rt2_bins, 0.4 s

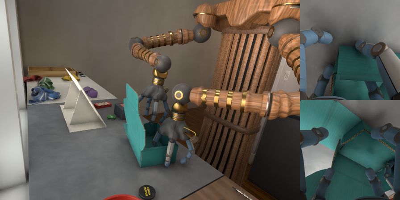R 569 -66 977, 13 -3 -99, 42 91 2, 121, tips 0 -71 179, 70 0 179, 0 70 179, -70 0 180. L 594 147 884, 5 0 -100, 74 67 4, 71, tips 0 30 186, 60 -1 175, 8 -61 175, -39 -3 180. Base. Camera 1061 598 1323, -57 -77 -29, -82 56 11

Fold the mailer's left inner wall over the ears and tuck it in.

0 127 128 127 126 128 129 78 128 127 128 129 128 128 128 129 128 127 128 128 128 128 128 128 128 128 166 128 128 128 128 128 128 128 128 128 128 128 128 128 128 128
